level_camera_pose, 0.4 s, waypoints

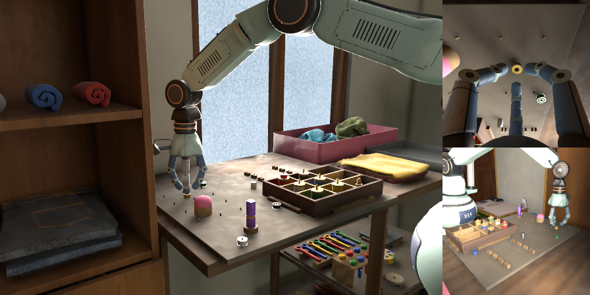R -99 319 921, -1 100 0, -5 -1 100, 31, tips 0 -23 147, 20 12 147, -20 12 147. Base. Camera 366, 0 23 97, 100 2 0
R475580480499600500495499600031t500500500i500500500m500500500 B500500500

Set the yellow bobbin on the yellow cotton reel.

R475584480499600501495499600031
